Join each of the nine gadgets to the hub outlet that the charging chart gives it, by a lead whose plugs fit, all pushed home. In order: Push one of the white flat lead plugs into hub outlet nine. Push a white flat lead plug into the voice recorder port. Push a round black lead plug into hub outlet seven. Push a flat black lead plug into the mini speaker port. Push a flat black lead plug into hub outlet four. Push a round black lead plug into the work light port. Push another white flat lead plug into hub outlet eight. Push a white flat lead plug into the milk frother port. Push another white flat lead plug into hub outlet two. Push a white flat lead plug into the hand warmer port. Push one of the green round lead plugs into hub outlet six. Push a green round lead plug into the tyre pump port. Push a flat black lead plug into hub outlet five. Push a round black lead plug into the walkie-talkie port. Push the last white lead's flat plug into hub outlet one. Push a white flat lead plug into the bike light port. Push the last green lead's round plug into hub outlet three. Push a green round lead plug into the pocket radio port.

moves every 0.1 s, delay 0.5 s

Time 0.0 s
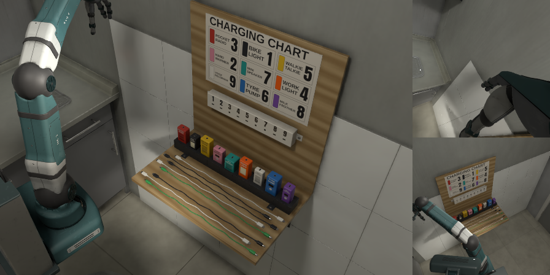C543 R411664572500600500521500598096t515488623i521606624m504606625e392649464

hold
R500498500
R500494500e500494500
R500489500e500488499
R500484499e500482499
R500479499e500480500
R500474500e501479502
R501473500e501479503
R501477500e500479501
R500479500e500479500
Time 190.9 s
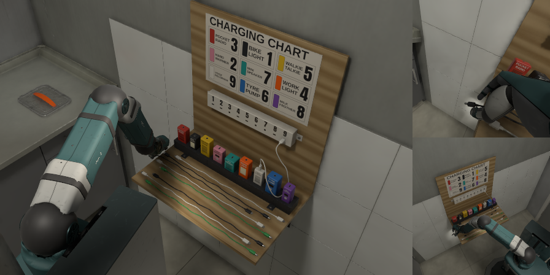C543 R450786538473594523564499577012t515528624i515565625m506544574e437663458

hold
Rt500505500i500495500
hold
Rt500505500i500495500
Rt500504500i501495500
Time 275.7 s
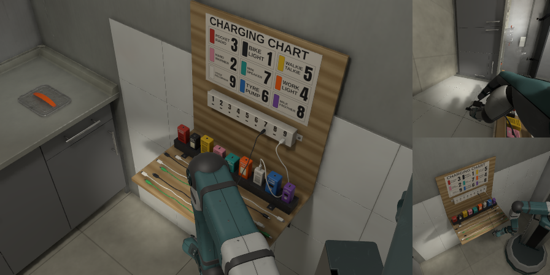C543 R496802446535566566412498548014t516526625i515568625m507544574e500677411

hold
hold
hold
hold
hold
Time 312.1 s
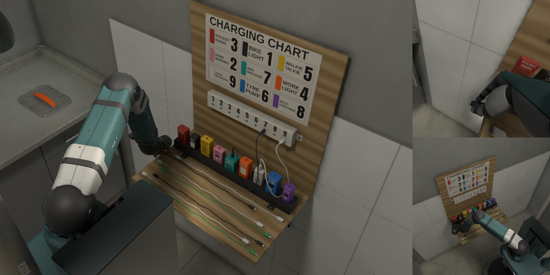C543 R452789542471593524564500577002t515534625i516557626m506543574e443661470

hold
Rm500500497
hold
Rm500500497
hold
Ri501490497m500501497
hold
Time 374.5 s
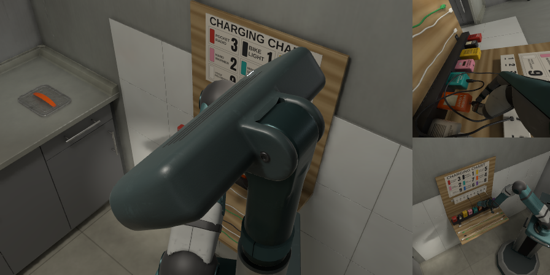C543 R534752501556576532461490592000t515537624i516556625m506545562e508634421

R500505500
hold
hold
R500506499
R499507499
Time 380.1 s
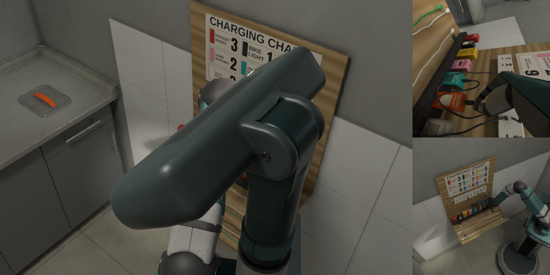C543 R534749501556576532461490592000t515539624i516555625m506543574e508631419

hold
Rt501500499
Rt501504499i500497499
R500502500t501509498i501493498m500500498
R500503499m500500497
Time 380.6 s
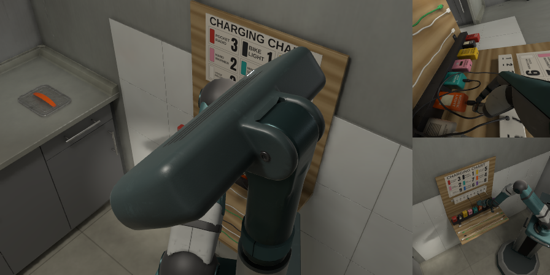C543 R534750501556576532461490592000t514537625i516556626m506543574e508632419

R500504499m500500497
Ri501493498m500500497
R500505500
Rt502507498
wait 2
R501506498
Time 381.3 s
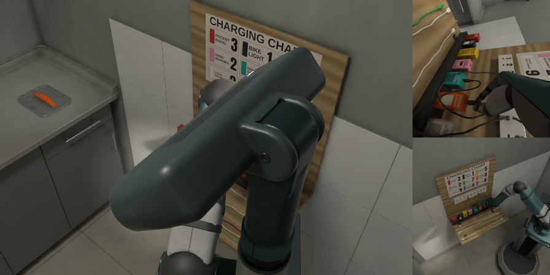C543 R534750501556576532461490592000t514540624i516556626m506543571e508632419

R501507498
R500509498
R500510498
R500510498
hold
Rt505507498i502488496m500500499
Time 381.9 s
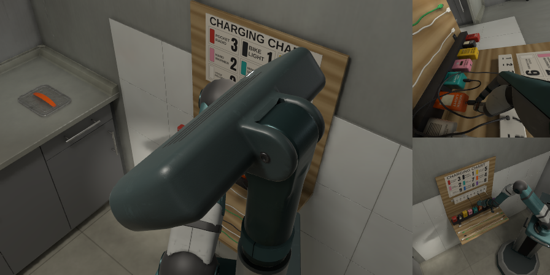C543 R534750501556576533461489592000t513540624i516556626m507543570e508632420

hold
Rt506510497i502487495m500500498
Ri502486496
Rt507512496i503486495m500501498
Rt507513496i503485495m500501498
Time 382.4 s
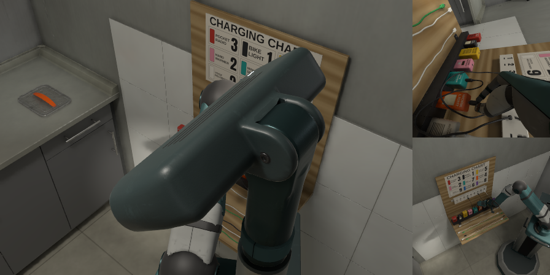C543 R534752500556576533461489592000t510540624i516558627m507543570e508633420

R499503500t507514496i503484494m500501498
R499502500t507515495i502483493m500500498
R499502500t507516495i502482493m500500498
R500502500t507516494m500500498
R500502500t507516494i503482492
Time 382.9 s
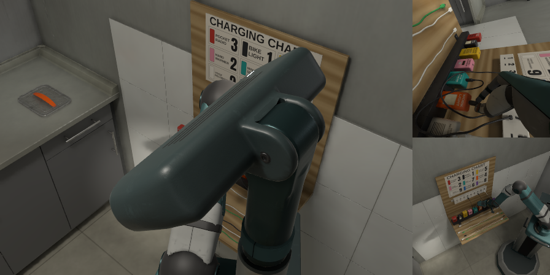C543 R534752500556576532461490592000t510540624i517556626m507544567e509633420

hold
hold
Ri502483493m500500499
Rt506512496i501486494m500500501
Rt505502499i500495497m500499505
Rt504491501i498505499m500501507
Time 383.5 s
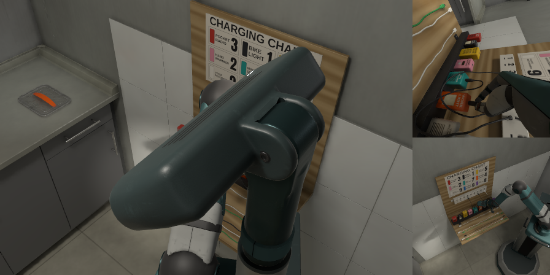C543 R534752501556576532461490592000t510542623i517554626m507545564e508633420

Rt505489501i499508500m500499508
Rt506488501i498509500
Rt505490501m500499504
Rt501497500i499502500
Rt499501500
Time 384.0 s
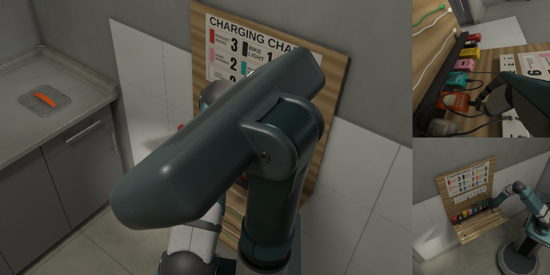C543 R534752501556576532461490592000t510542623i517555625m507544565e508633420

hold
Ri500499500
R500498500
R500495500
R501494500
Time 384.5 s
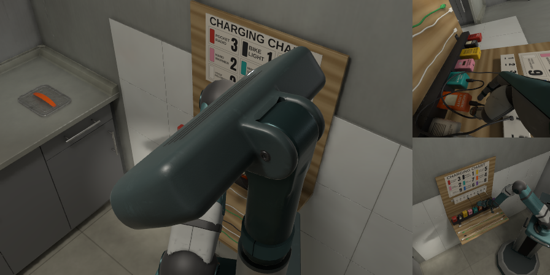C543 R534752501556576532461490592011t516528624i515564625m507543574e508633420

R501494500
R500495500
hold
hold
hold
hold
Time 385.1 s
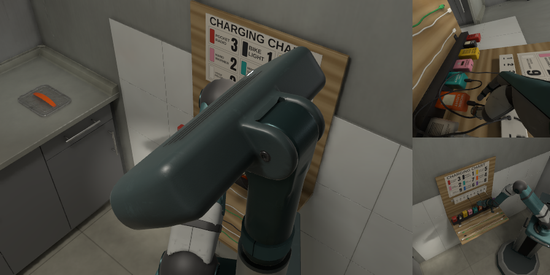C543 R534750501556576532461490592008t515530624i515563625m507543574e508632420

R501502500t500504500i500496500
R502503499
Rt500504500i501496500
R500500500500500500500t500504500i501496500
R500500500t500504500i500496500
Rt500504499i500496499
R500501500t501514495i502486495m500500497
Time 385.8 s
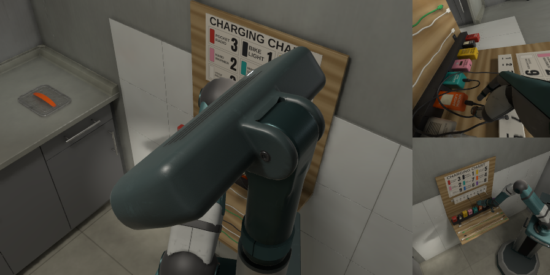C543 R534750501556576532461490592007t515531624i515562625m507543574e508631419

Rt500504499i501495499m499500500
R500502500t501510497i502490497m500500497
Rt501512496i502488496m500500497
R500503500t500509497i501491497
Ri501492497m500500497
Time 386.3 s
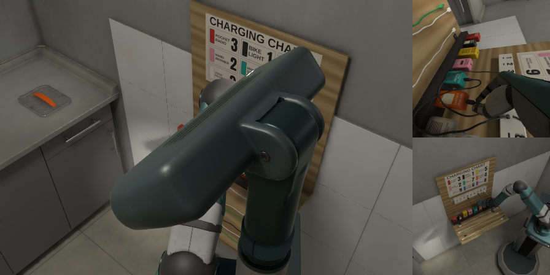C543 R534750500556576532461490592000t515537624i516556625m507543574e508632419

Rt500508497i501493497m500500497
R500502499t501507498i501494498m500500497
Rt501507498m500500497
R499503500t501512496i502488495m500500497
R499505500t502514495i503486494m500500497
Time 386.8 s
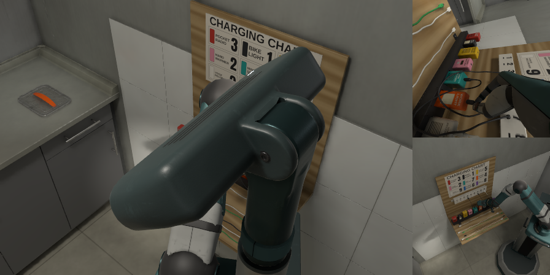C543 R534750501556576532461490592000t515539624i516553625m506543570e508632420

R499506499m500501498
R499507499m500501498
Ri501486494
hold
hold
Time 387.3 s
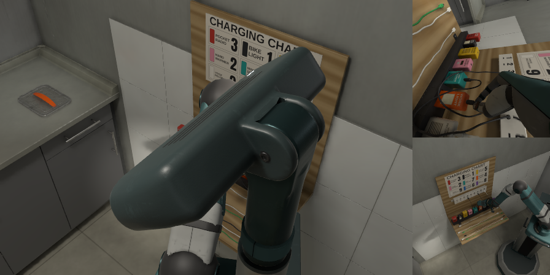C543 R534750501556576532461490592000t515541623i517552625m507544565e508632420

Rt502512495
hold
hold
R500504499t502510496i502489495m500500501
R500503499t501500499i501499498m500498503
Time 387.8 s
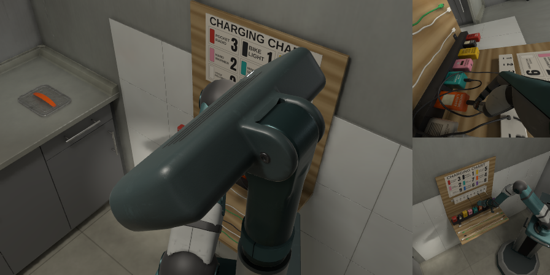C543 R534751501556576533461489592000t515542623i517552625m507545563e508633420

R500501500t500488501i499511500m500500506
R499499500t500484502i498514501m500499506
R498497499500500500500t500484502i498514502
R497494498t500492501i499507501m500500502
R495491497i500502500m500500502
R492489496500500501500t500501500i500499500m500500502
R486487493501500503500t500501500m500500502
R479487490501500505500m500500502
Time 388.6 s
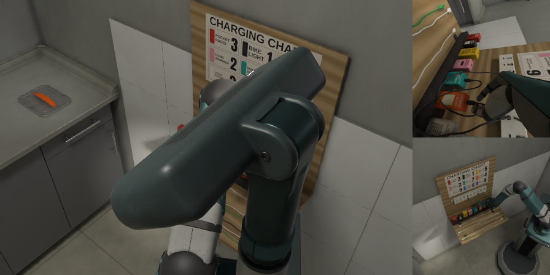C543 R534750501556576532461490592008t515531624i515564625m507544569e508632420

R467495488502501510500m499500502
R455505486503503515500
R448513486503504519500
R448516486503504520500
R456514488502504517500
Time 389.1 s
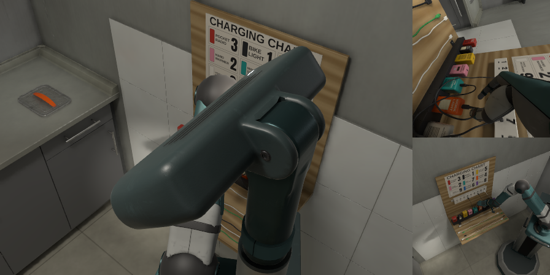C543 R529745498553578533461488591014t515526625i515568626m507543572e506628416

R468510492501502513500
R482506496501501507500
hold
hold
R499500500
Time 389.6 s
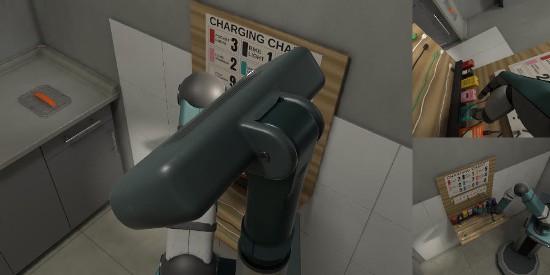C543 R504749491531589535473473592014t515526625i515567626m506543574e498626416

hold
hold
hold
hold
hold
B503500498
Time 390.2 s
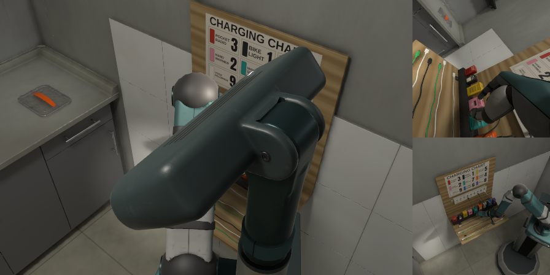C543 R497752489523590536476470592014t515526625i515567626m506543574e494627418

B511500490
B522500479
B534499467
B545498457
R500500500 B554498450
B560497445
B564497440
B566496438
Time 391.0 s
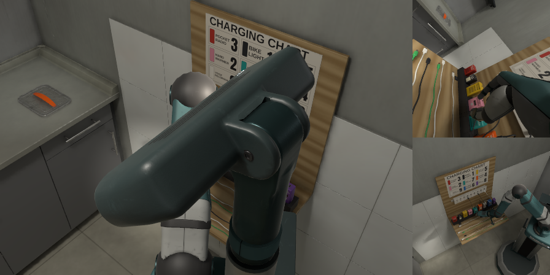C543 R497751490524590535479470593014t515526625i515567626m506543574e492627419

B566496439
B563496442
B559497447
B552498454
B542498462
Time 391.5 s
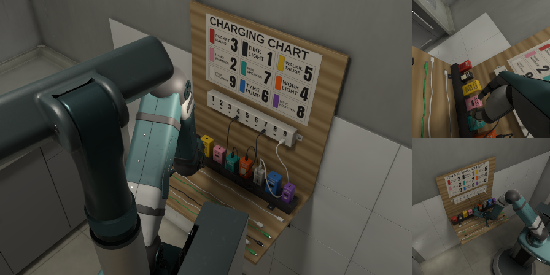C543 R496751497531590530497470595014t515526625i515567626m506543574e477627428

B532499470
B520499482
R501500500 B509500493
R500500500
hold
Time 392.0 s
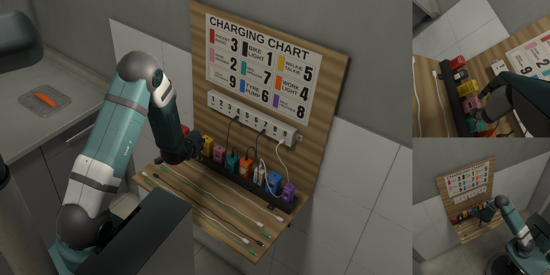C543 R495752505536590523517470594014t515526625i515567626m506543574e462627441

hold
hold
hold
hold
R496505505502502504500t500506500i500494500
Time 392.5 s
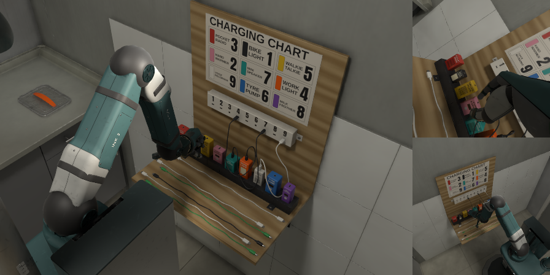C543 R495752507537590520522470593014t515526625i515567626m506543574e458627445

R492511511503504508500
R488518517505506513500t500506500i500493500
R484522521506508517500t500505500i501493500
R482525522507509519500t500505500i501494500
R481525523507510519500t500505500
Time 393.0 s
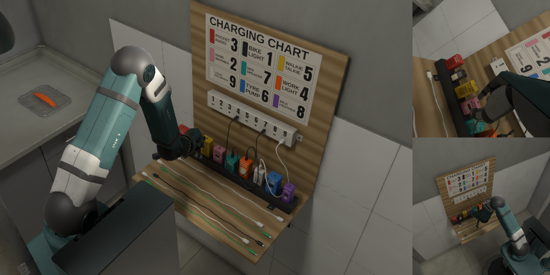C543 R495752507537590521522470593014t515526625i515567626m506543574e459627445

R481525523506510519500t500505498i501494498
R482525523506509518500t500502500i500499500
R485520519505508515500
R489514513503506511500
R494507507502503506500
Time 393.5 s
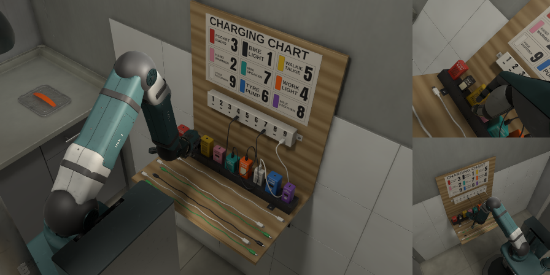C543 R488761516517595526541469586001t515535625i516558626m506543574e458636453

hold
hold
hold
R499507500500501501500
R498515500500501502500
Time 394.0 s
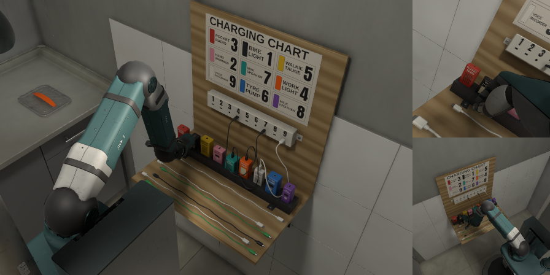C543 R479773527493594534562477575000t515538625i516556626m506543574e456647460

R497522500500501502500
R497523501501501502500
R492517505501501503500
R488508509501500503500
R484503510499499503500
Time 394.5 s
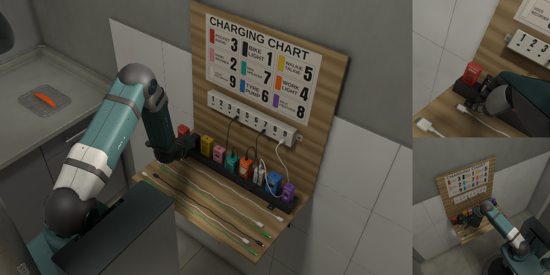C543 R478775527491593535564478574000t515538625i516556626m506543574e456649461

R482503511497499504500
R481502511495499505500t500496501
R481502510493499506500i500500499
R480502510492499506500t500495501
R480502509493498505500t501494501
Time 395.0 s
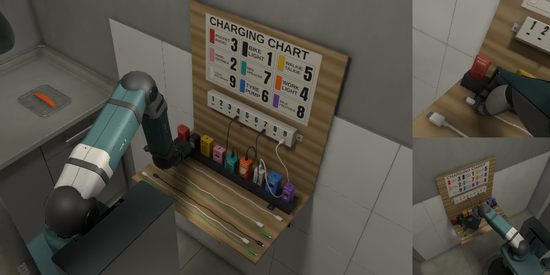C543 R474783530487592536565481573000t515541624i516556626m506543574e456656465

R480502509496498504500
R480502510498499503500t501494501
R481503511500499503500
R483505511501500503500t500495502
R487507509501500502500
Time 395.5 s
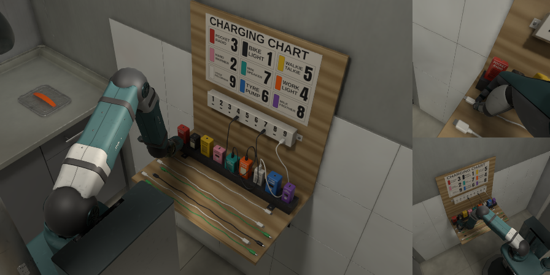C543 R464783535477594526565495576000t515541624i516555625m506543574e450655466

R490507507501500501500t500503499i500497499
R495502503501500501500t501514496i502490497m501500497
Rt500503499i500501501m500500501
Rm500500501
R500500501
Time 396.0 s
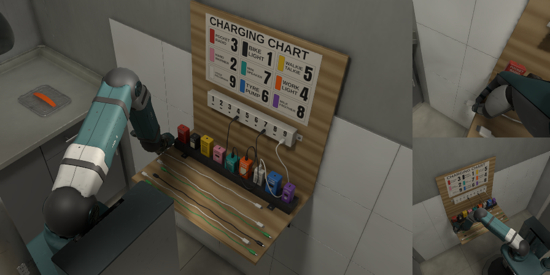C543 R454785540472593524564500577000t515535625i516555625m506543574e445656468

hold
Rt500493500i499507500
Rt500490500i499510500
hold
hold
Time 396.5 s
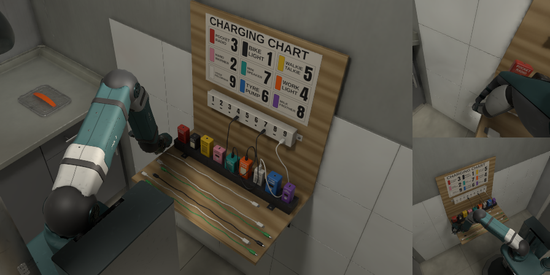C543 R453786542471593524564500577000t515538624i516556626m506543574e444658469

hold
hold
hold
hold
hold
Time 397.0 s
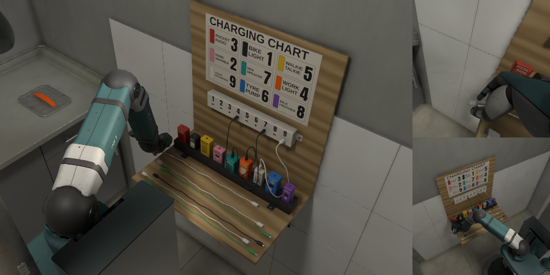C543 R453786542471593525564499577010t515529624i516564626m506543574e444658469

hold
hold
hold
R500501500
R500505502499498498500
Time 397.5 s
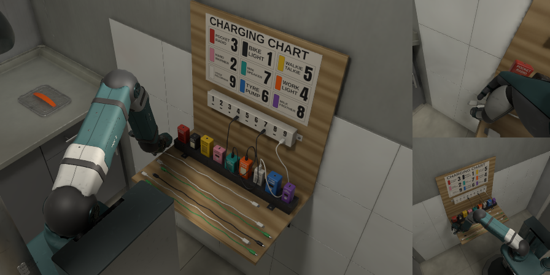C543 R453786542471593525564499577011t515528624i515565626m506543574e444658469

R499509504498496497500
R499508503498497498500
hold
hold
hold
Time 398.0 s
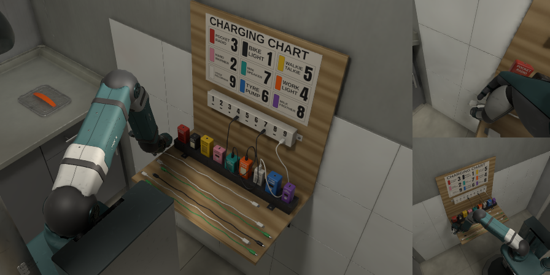C543 R453786542471593524564499577011t515528624i515565626m506543574e444658469

Rt500505500i500494500
hold
Ri501493499
Rt500504500i501493499
Rt500504500
Rt500501500i500499500
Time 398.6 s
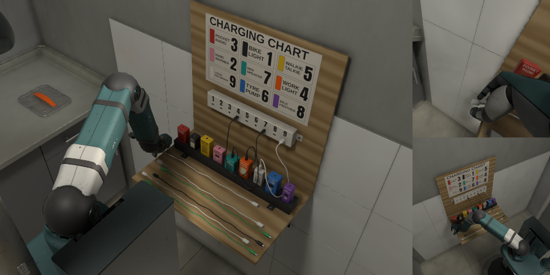C543 R453788543473594521561499579011t515528624i515565626m506543574e444661470

Rt500505498i500496498m500500499
Rt501509497i501492497m500500497
Rt501510497i502491497
Rt501510497i502490497m500500497
Rm500500497
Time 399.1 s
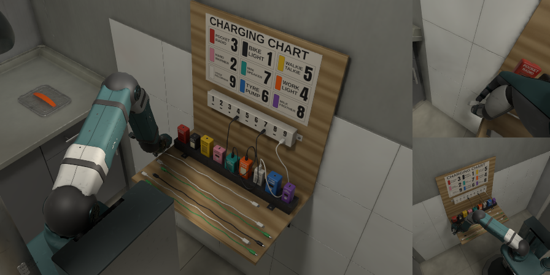C543 R453788543473594521561499579003t515533625i516558626m506543574e444661470

Rm500500497
Rm500500497
hold
Rm500500497
hold
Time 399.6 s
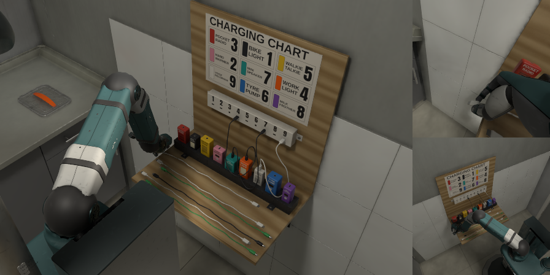C543 R453788543473594521561499579001t515534624i517557625m506544571e444661470

Rm500500497
hold
Rm500501498
hold
R500497500t501511497i501489496m500501499
R500493500
R499486500t501512496m500500499
R499478500
R501469499498500500500
R503460496497500501500
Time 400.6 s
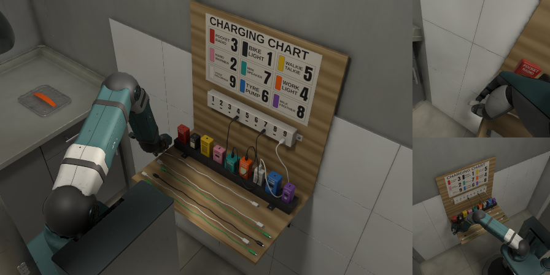C543 R453788543473594521561499579002t515534624i517557625m506545564e444661470

R506450494495501501500
R509443491494502502500
R511440490493503502500
R512439489492502502500
R512439489492502502500
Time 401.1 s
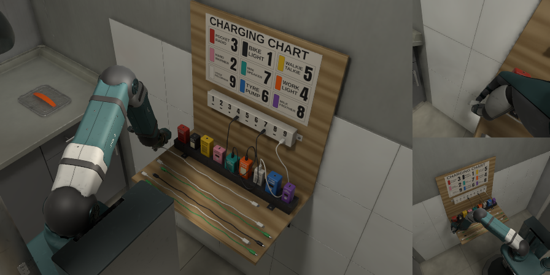C543 R453779543473594521561500579002t515534624i516557625m506545563e443653467

R512439489492503502500
R513439489492503502500
R514439488493503502500
R516440487493503502500
R518441486494504502500
